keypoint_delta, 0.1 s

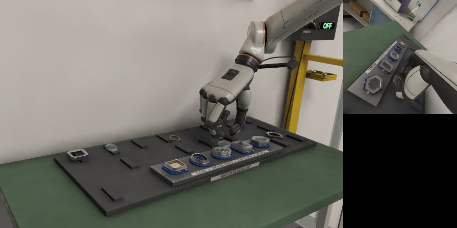R 162 335 879, 0 100 0, -76 0 -65, 12, tips 25 43 154, 25 90 156, 9 62 105, -15 57 94, -30 56 85. Base. Camera 370, 2 30 95, 100 -5 0

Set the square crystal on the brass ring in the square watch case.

R500502500504500503497500497t500500500i500500500m499500500r500500500l500500500
